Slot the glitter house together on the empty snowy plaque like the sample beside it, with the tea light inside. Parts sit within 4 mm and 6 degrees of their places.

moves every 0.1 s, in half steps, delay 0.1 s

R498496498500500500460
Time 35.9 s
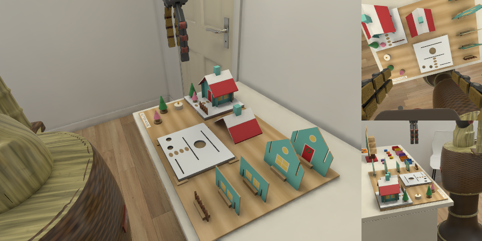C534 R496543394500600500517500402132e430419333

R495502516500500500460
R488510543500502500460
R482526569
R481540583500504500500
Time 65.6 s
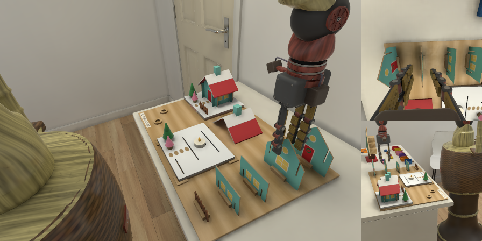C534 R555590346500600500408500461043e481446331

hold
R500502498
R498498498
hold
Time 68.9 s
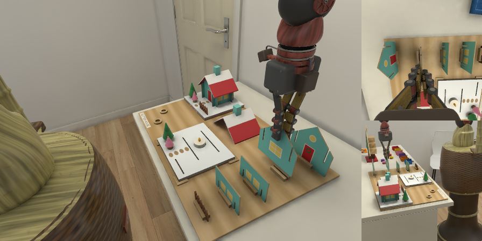C534 R549582351501600500408501461002e475441331

R422490574
R422496572500500504500
R422498570500500504500
R422500570502500504500
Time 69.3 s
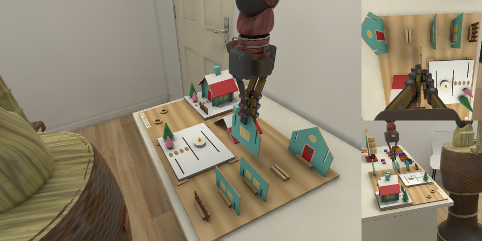C534 R533580367499600498408498460002e466436338

R426506566502500504500
R433512559
R446518548
R463524533502500502500
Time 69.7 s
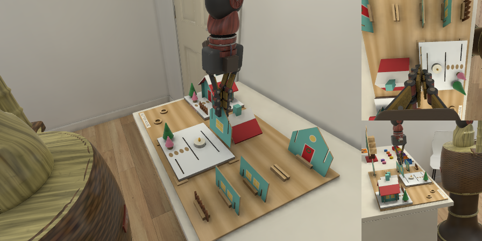C534 R519582380497600498408496460002e461435344

R479522516
R492514505
hold
hold
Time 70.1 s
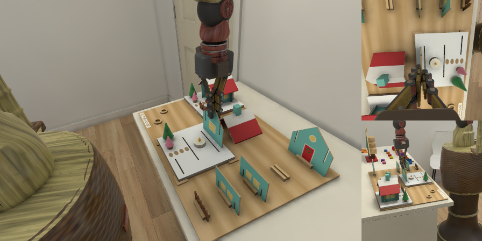C534 R515587384496600498408496460002e461437348

hold
hold
R498498498
R496498496
R493498493500500502500
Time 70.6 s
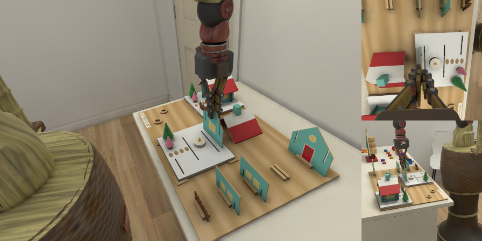C534 R515587384496600498408496460002e461437348

R489498493
R487500493498502502500
R489502493
R494506496
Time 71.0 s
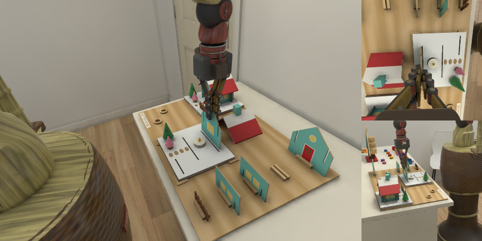C534 R514587383495600498408495461002e460437348

R498508496
R498508498
R498508498
R496506498
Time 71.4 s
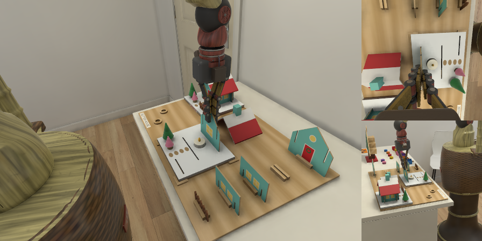C534 R513589383495600497408494461002e461438349

hold
hold
R498498498500500500516
hold
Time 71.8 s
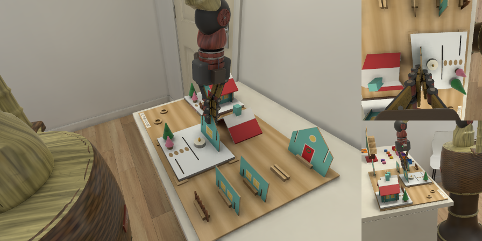C534 R513590383495600498408495461002e462438349

hold
hold
hold
hold
hold
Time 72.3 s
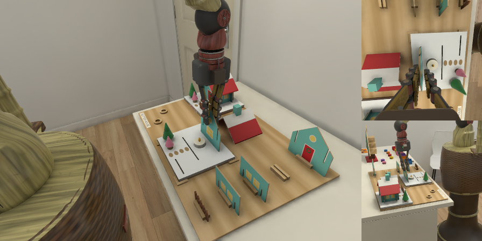C534 R513591383495600498408494461016e462439349

hold
hold
hold
R500466498
R504434496
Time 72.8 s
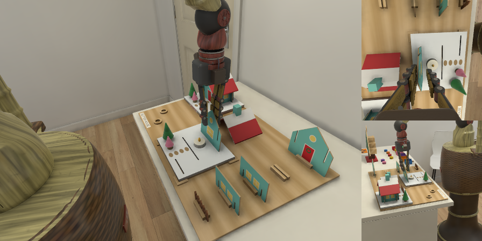C534 R513590383495600497408494461022e462439349

R521410492
R538414481
R569436469500500500500
R590464457500500498500
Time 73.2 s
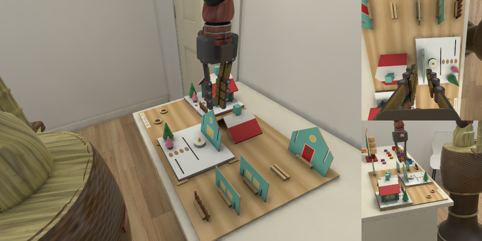C534 R518574381496600498408495461022e456432344

R604484452
R604494450502500498500
R604498450502500496500
R601502448500500494500
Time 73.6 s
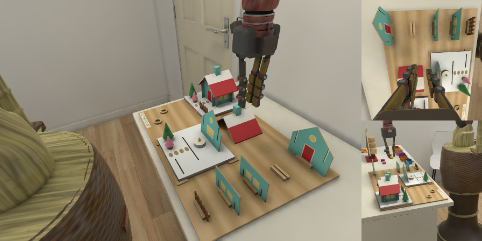C534 R540571371496600499408496461022e465435340

R602506450500500494500
R602512450
R600518452500500496500
R592524455500500496500
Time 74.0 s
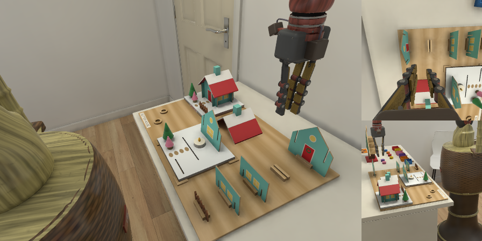C534 R561573361498600500408498461022e478442337

R571536466
R548548476500500496500
R521556488
R506554495
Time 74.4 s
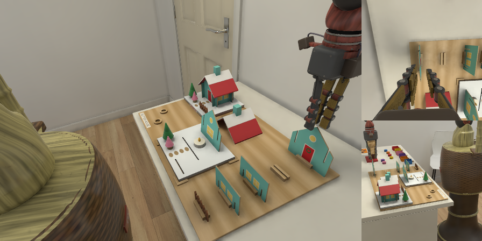C534 R575582354499600500408499461022e489452334

R498546498
R498536498
R498518498
R498508498
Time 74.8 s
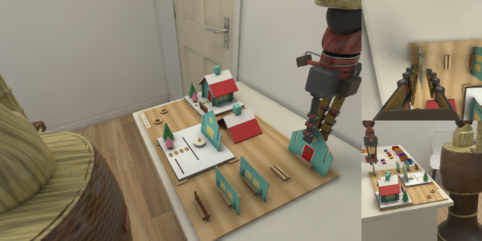C534 R575591354500600500408500461022e493457335

hold
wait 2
R498498498500500500478
hold
hold
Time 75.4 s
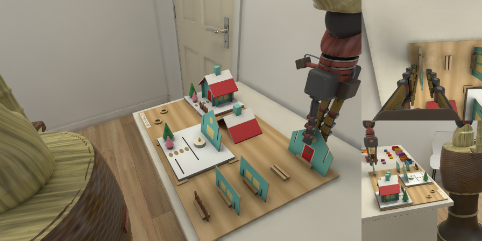C534 R575592354500600500408500461022e493458335

hold
hold
hold
hold
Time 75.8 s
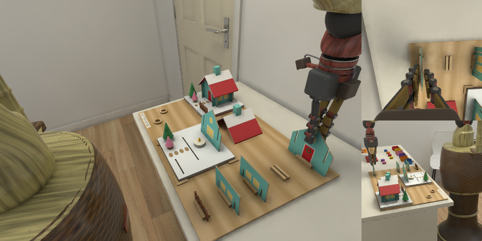C534 R575592354500600500408500461007e494458335

hold
hold
hold
R496478498
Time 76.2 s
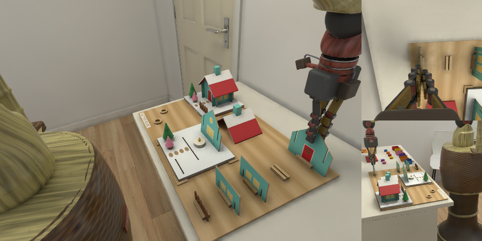C534 R575592354500600500408500461002e494458335

R494448500
R480418502
R457406509
R433410513
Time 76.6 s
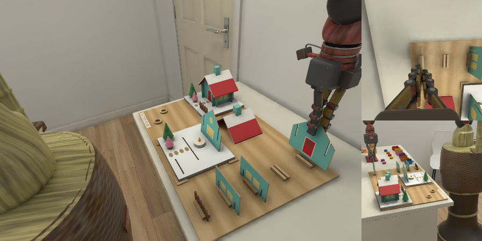C534 R574584355500600500408500461002e489453335

R416420517
R408430521500500504500
R402440524
R396450524
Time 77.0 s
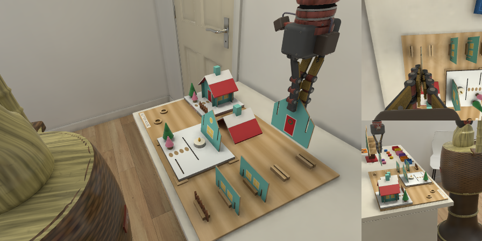C534 R558567358501600500408501461002e474439334

R392456523500500504500
R390462525
R387472527500500504500
R385484527
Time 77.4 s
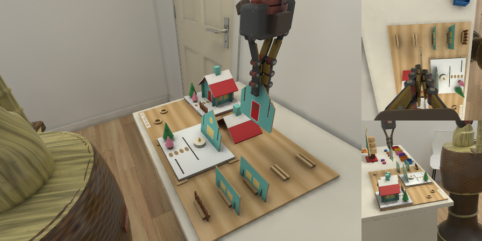C534 R537558364500600499408499461002e457429333

R386496525500500504500
R388512525500500504500
R390530523500498504500
R402552522500498504500
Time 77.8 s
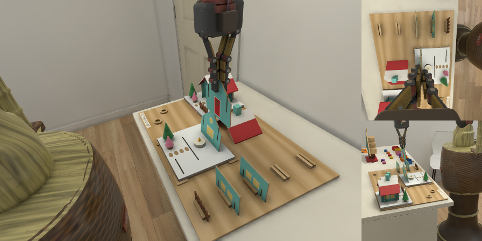C534 R514557370499600499408498461002e442423332

R416574517500500504500
R439588513
R459590509
R476580502
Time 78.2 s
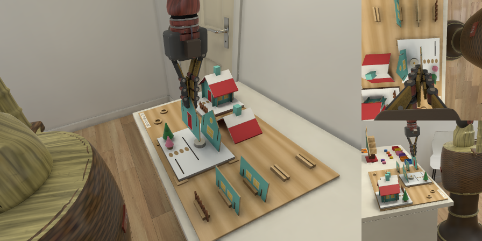C534 R497572374497600498408496461002e441425336

R488564499
R494542498
R498520498
hold
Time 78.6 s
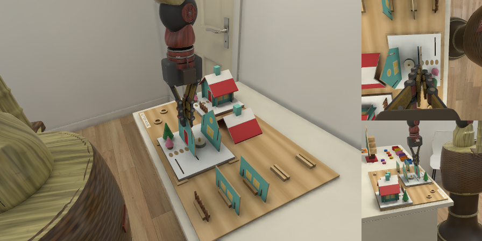C534 R494586375496600498408496461002e448431342

R498498498
hold
hold
hold
R500498498
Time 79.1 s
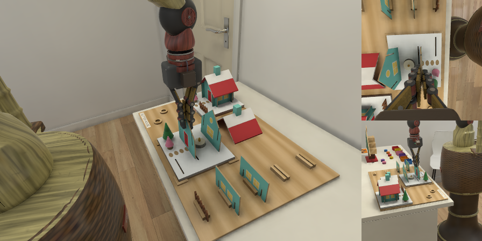C534 R494587375496600498408496461002e448431342

R504498500
R508500503500500502500
R510500503
R510500503
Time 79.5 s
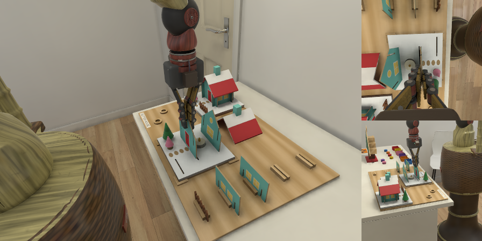C534 R495587376495600498408495461002e449432343

R506502500
R500506498
R496510498
R496510498
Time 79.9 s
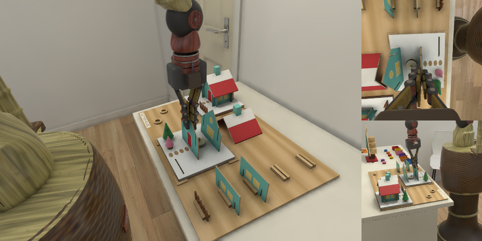C534 R497589376495600498408495461002e451433344

R498508498
R498504498
hold
hold
R498498498500500500516
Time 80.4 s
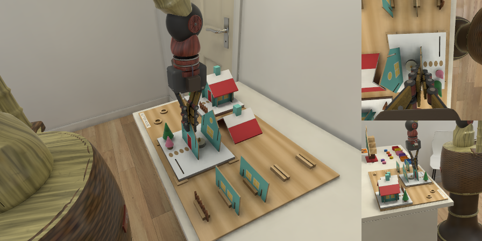C534 R497591376496600498408495461002e452434344

hold
hold
hold
hold
hold
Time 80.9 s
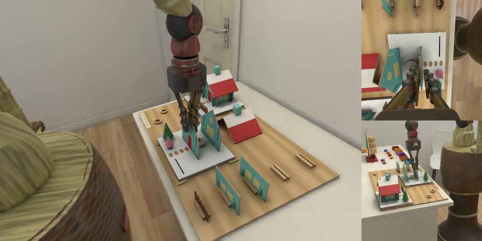C534 R497591376495600498408495461013e452434345

hold
hold
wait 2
R500466498
R502432498
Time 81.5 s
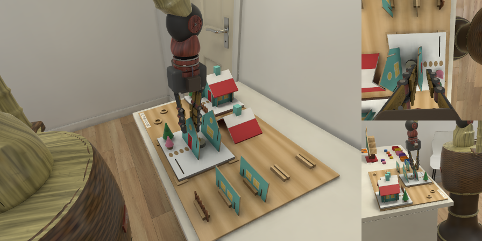C534 R497591376495600498408495461022e452434345

R506404496
R511402487
R537434461
R564476433500500500500
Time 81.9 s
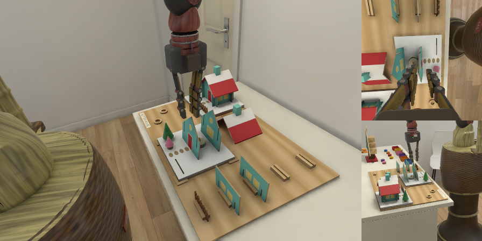C534 R498575375496600498408496461022e443427338

R577510418500500498500
R579524416
R573534416500500496500
R571538417
